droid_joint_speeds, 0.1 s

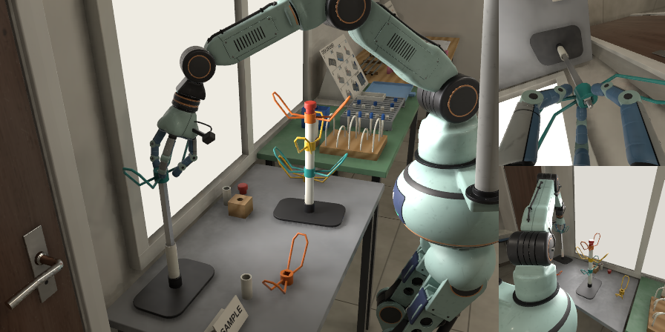R joints -23 40 68 3 45 -12, 642 296 339, 32 21 -92, 77 51 39, 35, tips 0 -25 147, 22 12 147, -22 12 147. Torso joints 305. Base. Camera 249 1286 830, 18 -89 -43, -98 -18 -4

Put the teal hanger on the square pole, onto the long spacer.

[0.03, -0.03, 0.61, 0.30, -0.96, -0.32, 0.86, 0.000, 0.000, 0.000, 0.000, 0.000, 0.000, 0.000, 0.000, 0.000, 0.000, 0.000, 0.000, 0.00]
